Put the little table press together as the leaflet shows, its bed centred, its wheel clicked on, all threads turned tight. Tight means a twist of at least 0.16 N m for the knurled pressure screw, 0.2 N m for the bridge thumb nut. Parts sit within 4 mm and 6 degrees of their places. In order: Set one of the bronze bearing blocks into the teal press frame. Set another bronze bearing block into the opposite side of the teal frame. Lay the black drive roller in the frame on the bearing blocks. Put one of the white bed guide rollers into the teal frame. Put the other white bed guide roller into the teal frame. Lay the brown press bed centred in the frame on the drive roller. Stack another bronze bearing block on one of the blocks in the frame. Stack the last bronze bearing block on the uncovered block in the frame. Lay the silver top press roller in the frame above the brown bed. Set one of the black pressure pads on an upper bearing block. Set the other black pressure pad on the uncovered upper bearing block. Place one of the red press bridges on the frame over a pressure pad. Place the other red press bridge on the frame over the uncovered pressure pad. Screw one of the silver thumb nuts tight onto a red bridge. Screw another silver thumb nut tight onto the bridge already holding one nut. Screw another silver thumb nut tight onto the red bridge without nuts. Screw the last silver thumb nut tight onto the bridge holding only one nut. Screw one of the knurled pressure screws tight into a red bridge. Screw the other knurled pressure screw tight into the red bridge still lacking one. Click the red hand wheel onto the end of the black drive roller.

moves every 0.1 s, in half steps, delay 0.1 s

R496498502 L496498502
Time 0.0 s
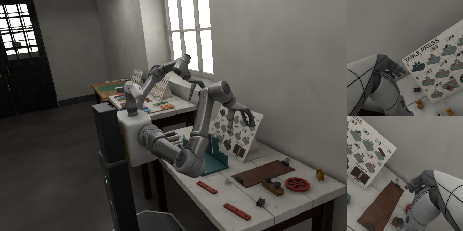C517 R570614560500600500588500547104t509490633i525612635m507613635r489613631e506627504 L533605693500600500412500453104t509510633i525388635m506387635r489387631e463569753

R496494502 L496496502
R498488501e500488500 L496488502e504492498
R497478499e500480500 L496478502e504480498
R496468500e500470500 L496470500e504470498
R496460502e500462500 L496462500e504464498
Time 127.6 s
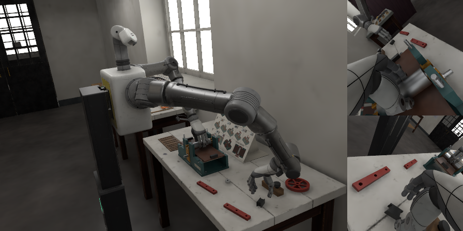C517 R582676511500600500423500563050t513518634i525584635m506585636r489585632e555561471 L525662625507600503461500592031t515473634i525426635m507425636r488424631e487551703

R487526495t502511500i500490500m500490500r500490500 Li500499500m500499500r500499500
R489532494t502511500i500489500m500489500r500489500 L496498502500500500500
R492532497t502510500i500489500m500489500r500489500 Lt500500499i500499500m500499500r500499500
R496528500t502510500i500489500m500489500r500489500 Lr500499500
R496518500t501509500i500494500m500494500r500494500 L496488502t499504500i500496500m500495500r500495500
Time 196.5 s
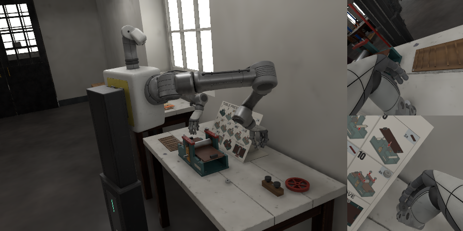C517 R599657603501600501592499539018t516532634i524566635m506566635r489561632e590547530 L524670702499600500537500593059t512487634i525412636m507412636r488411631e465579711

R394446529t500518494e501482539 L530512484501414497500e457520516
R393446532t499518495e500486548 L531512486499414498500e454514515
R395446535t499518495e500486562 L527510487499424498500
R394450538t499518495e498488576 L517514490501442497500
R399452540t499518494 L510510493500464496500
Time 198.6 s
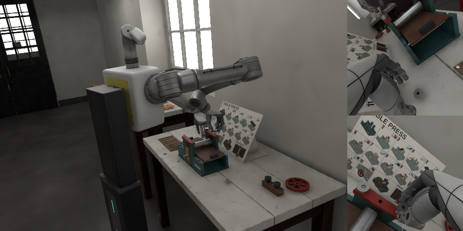C517 R549638622500600500592500540018t515532634i525566636m506566635r489561632e586547566 L532675698500600500460500592059t512487634i525412636m507412636r488411631e451583715

Rt497518495
Rt497518495
R500500496t497518495m500493497
R501506493502500499500t497518494i499490496
R501510493t497518494
R500510496t497518495
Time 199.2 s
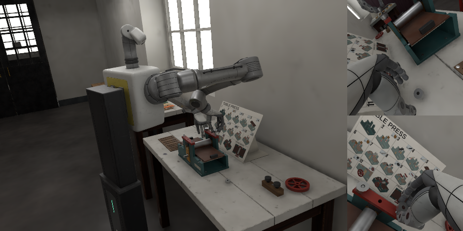C517 R549639622500600501592500540018t515532634i525566635m506566635r489561632e586548565 L532675698500600500460500592059t512487634i525412636m507412636r488411631e451583715

R499510498t497518495i498490497
R497510499t497517495
R498508496t497518494
R498506496t497518495
R499502498502512499500t497518495
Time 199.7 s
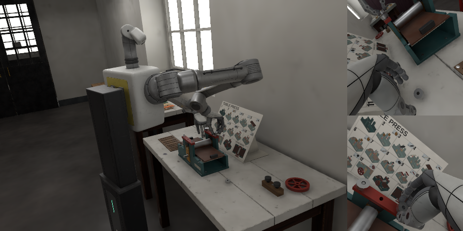C517 R550643622500600501592500540018t515532634i525566635m506566635r489561632e586550566 L532675698500600500460500592059t512487634i525412636m507412636r488411631e451583715

R499500498502528499500t497517495
R499500498500552500500t497518494
R499500498500574500500t496518494e484536542
R497500499500582500500t496518494e475512560 L499498498
R497500499499580498500t496518494e474478567
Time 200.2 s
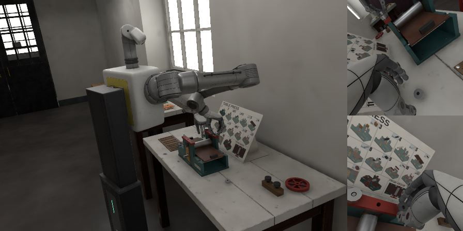C517 R550643621500600501600500496018t515532634i525566635m506565635r489561632e582556575 L532675698500600500460500592059t512487634i525412636m507412636r488411631e451583716

R499500498499558498500t496518495e480468551
R499498498500526500500t496518495
R499498498t496518495
Rt496517495
Rt496517495i499491497
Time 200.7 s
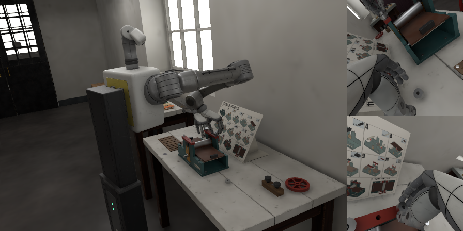C517 R550643621501600501593499463018t515532634i525566635m506565635r489561632e580552582 L532675698500600500460500592059t512487634i525412636m507412636r488411631e451583716

Rt498508498i499496499m500497499
Rt500499500i499500500m500501500
R487500491i500501500r500501500
R469498475499500503500e492486517
R480498465t500499500i500499500m500500499r500502500e495474509
R513498465t500498500i499495499m500502500r500503500
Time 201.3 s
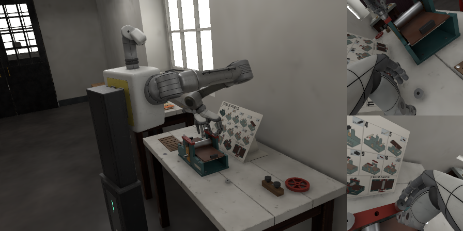C517 R547643618500600500593500463023t515531634i526573637m506567635r489562632e579549584 L532675698500600500460500592059t512487634i525412636m507412636r488411631e451583716

R532498488t499495500i499499498m500506500r500506500
R532498522t500497500i499504499m500506501r500508500
R526498547r500510500
R521498559t501504500
R506498557t502509499m500501500
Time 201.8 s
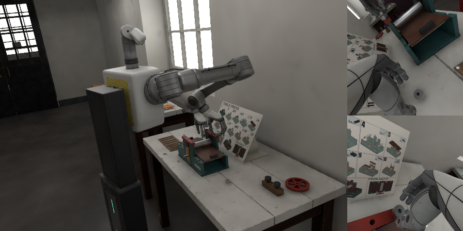C517 R553642622500600500593500463036t514520635i525573635m506573635r489572632e579547583 L532675698500600500460500592059t512487634i525412636m507412636r488411631e451583716

R480500547
R464498512t500501500
R465498468
R470498439
R472500429r500493498
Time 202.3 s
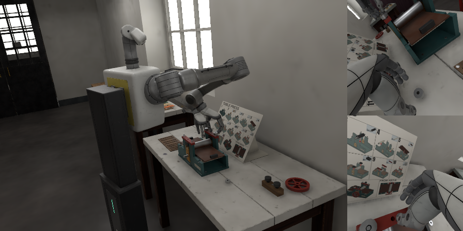C517 R548642626501600500593500464032t515528634i525574635m507578636r489579632e577548587 L532675698500600500460500592059t512487634i525412636m507412636r488411631e451583716

R490500436m499493498r500497499
R518500454i499494499m500496499r500499500
R534498488m500499500
R533500524498500501500i500499500r500501500
R526500547m500501500
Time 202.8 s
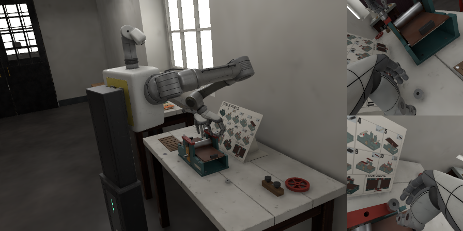C517 R551643617500600500593500464029t515527634i525573635m506573635r489574631e580547581 L532675698500600500460500592059t512487634i525412636m507412636r488411631e451583716

R520498557
R506498555t502509499
R480498547
R465498514t500501500
R465498468
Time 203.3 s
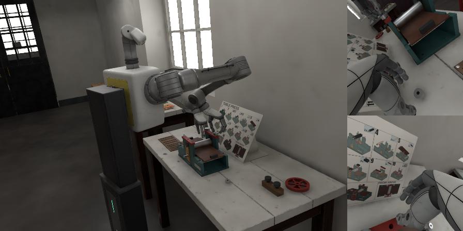C517 R551643631500600499593500463029t515529634i525573635m506574635r489575631e576548588 L532675698500600500460500592059t512487634i525412636m507412636r488411631e451583716

R469500437
R471500428r499493499
R490500436m499492499
R520500453r500499500
R534500488m500499500
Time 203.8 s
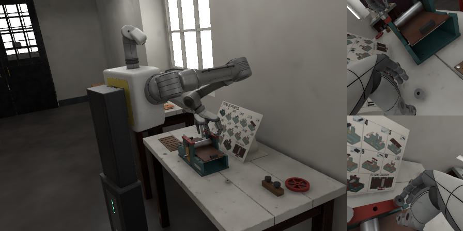C517 R547643617500600500593500464030t515528634i525575636m506574635r488574631e580548582 L532675698500600500460500592059t512487634i525412636m507412636r488411631e451583716

R531500525
R526498547m500501500
R522498556
R506498555t502509499
R478498548
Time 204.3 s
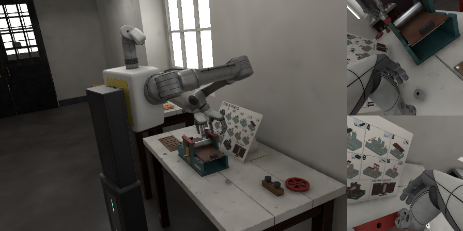C517 R554643626500600499593500464032t514525635i525573635m506574635r489574631e578548585 L532675698500600500460500592059t512487634i525412636m507412636r488411631e451583716

R465498514t500501500
R465498468
R469500437t500499500
R471500428r499493499
R490500436m499493498
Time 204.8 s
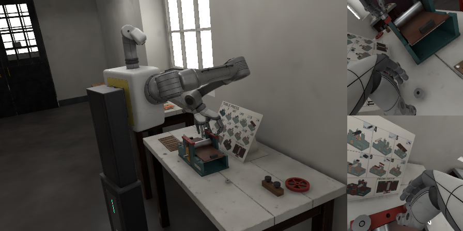C517 R547643623500600500593500464033t515528634i525576636m507579637r489575631e577549586 L532675698500600500460500592059t512487634i525412636m507412636r488411631e451583716

R520500453m500496499r500499500
R534500487m500499500r500501500
R533500524
R526500547
R520498557
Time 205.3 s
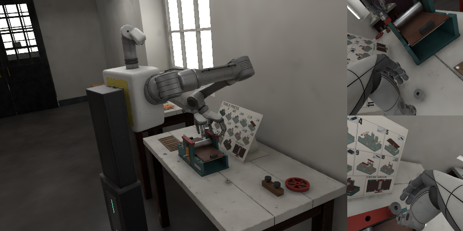C517 R552643619500600500593500464036t514521635i525573635m506573635r488574631e580547582 L532675698500600500460500592059t512487634i525412636m507412636r488411631e451583716

R506498555t502509499
R480498547
R465498514t500501500
R464498470
R469498437r500497500
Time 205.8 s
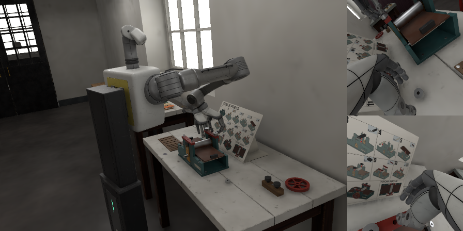C517 R550643630500600500593500464029t515528634i525573635m506573635r489580632e576549588 L532675698500600500460500592059t512487634i525412636m507412636r488411631e451583716

R471500428r500492499
R490500436m499493498r500497499
R520500453m500496499
R534500487m500499500r500501500
R533500524
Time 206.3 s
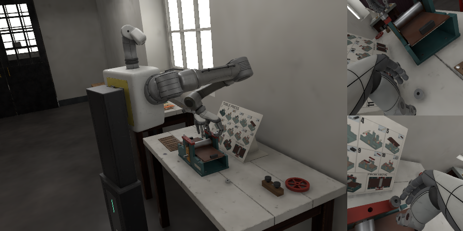C517 R549643616500600500593500464029t515528634i525574635m506573635r489573631e580548581 L532675698500600500460500592059t512487634i525412636m507412636r488411631e451583716

R526498547m500501500
R520498557
R506500555t502509499
R478498548
R465496514t500502500
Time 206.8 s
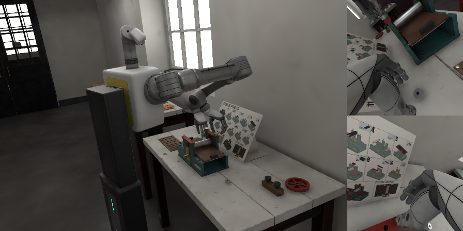C517 R553643629500600499593500463030t515528634i525573635m506574635r489574631e577548587 L532675698500600500460500592059t512487634i525412636m507412636r488411631e451583716

R465498468t500499500
R469500437t500499500
R471500428r499493499
R491500438m499492498
R520500453r500499500
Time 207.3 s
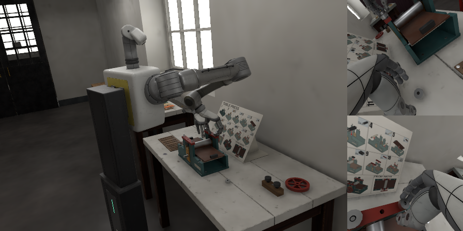C517 R546643619500600500593500464033t515528634i526579636m507575636r489574631e578549584 L532675698500600500460500592059t512487634i525412636m507412636r488411631e451583716

R534500487m500499500
R533500524r500501500
R514500535m500501500
R489498525
R484498512t501507499
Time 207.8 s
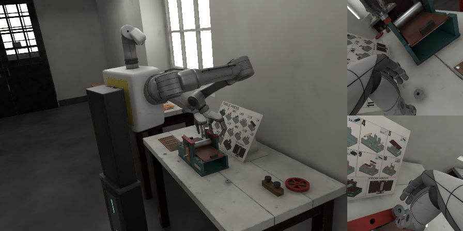C517 R551643621500600500593500464034t514523635i525573635m506573635r489574631e579548583 L532675698500600500460500592059t512487634i525412636m507412636r488411631e451583716

Rt501505499
Rt500501500
hold
hold
hold
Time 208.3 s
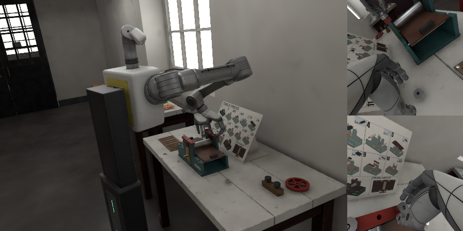C517 R550643622500600500593500463029t515528634i525573635m506574635r489575631e578548584 L532675698500600500460500592059t512487634i525412636m507412636r488411631e451583716

R479498483
R467498467
R494498463
R524500471
R536500501
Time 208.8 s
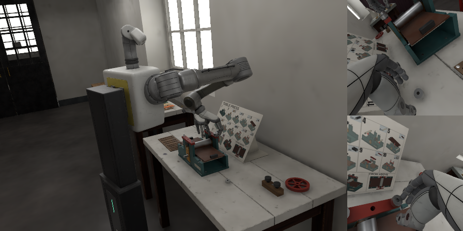C517 R548643616500600500593500464030t515528634i525574635m506574635r489575631e580548581 L532675698500600500460500592059t512487634i525412636m507412636r488411631e451583716

R529500535
R523498553
R517498560t501506499
R496500553t502509498
R471498538t501504499
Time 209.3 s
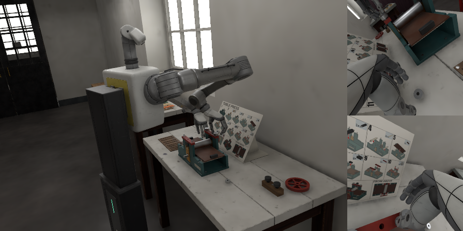C517 R554643627500600499593500463031t515527634i525573635m506574635r489575631e577548586 L532675698500600500460500592059t512487634i525412636m507412636r488411631e451583716

R463498497t500501500
R467498453t500499500
R471500432r500494499
R476500430t500499500r500493499
R503500444m499492499r500498500
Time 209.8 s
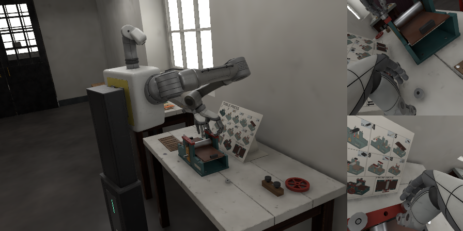C517 R547643621500600500593500464033t515528634i526578636m507577636r489574631e578549585 L532675698500600500460500592059t512487634i525412636m507412636r488411631e451583716

R527500463m500498500r500501500
R536500501r500501500
R529500535
R522498552
R516498559t501506500
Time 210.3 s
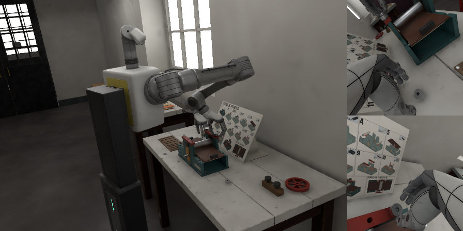C517 R552643620500600500593500464037t514520635i525573635m507573635r489574631e579548582 L532675698500600500460500592059t512487634i525412636m507412636r488411631e451583716

R496498553t502509499
R471498538t501504500
R463498495t500501500
R467498453t500499500
R471500432
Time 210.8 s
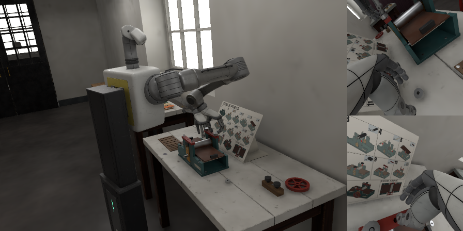C517 R549643628500600500593500464029t515529634i525573635m507574636r489580632e576549588 L532675698500600500460500592059t512487634i525412636m507412636r488411631e451583716

R476500430r499493499
R502500442i500499500m499493498r500498500
R527500463i499494499r500500501
R536500501r500501500
R526500532i500499500m500501500
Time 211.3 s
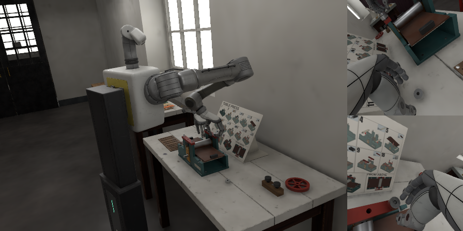C517 R550643616500600500593500464029t515528634i525573635m506573635r489574632e580548581 L532675698500600500460500592059t512487634i525412636m507412636r488411631e451583716

R502500532
R487498519i500501500
R485498507t501506499
hold
Rt500501500
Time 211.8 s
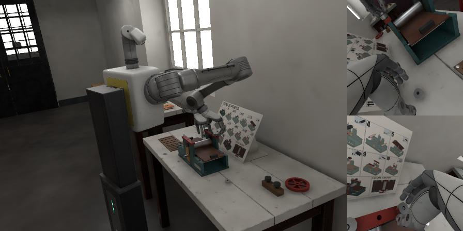C517 R550644622500600500593500463029t515528634i525574635m506574635r488574631e578549584 L532675698500600500460500592059t512487634i525412636m507412636r488411631e451583716

hold
hold
hold
R499498498500502500500t500502500i500497500m500497500r500497500
R499498498500506500500t501504500i500495500m500495500r500496500
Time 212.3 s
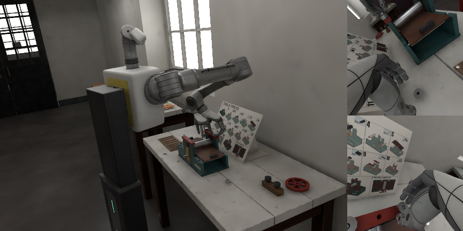C517 R550643622500600500593500463029t515528634i525573635m506574635r488573631e578549584 L532675698500600500460500592059t512487634i525412636m507412636r488411631e451583716

R499498498500510500500r500496500
R501498497500516500500t500499500i500495500m500495500r500496500
R500500496500532500500i500495500m500495500r500496500
R500500496500548500500t501508498i499497499m500499499r500495500e499518503
R501500497500568500500t503525492i498489496m500495497e494504511
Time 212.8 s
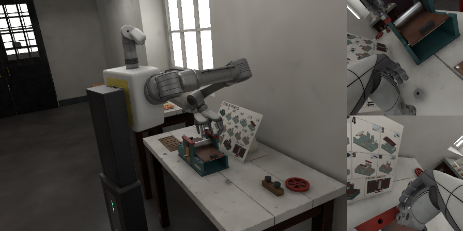C517 R550644621500600500577500436020t515531634i525566635m506568635r489566631e578551585 L532675698500600500460500592059t512487634i525412636m507412636r488411631e451583716

R499500498500588500500t505539484i497481492m500490495
R499498498502602499500t505541481i497479491m499488495e507532486
R502498495502612499500t504539482i497477490m499486494r500499500
R499498494500616500500t504538482m499485494r500498500
R497498495501616502500t504538481i499476489
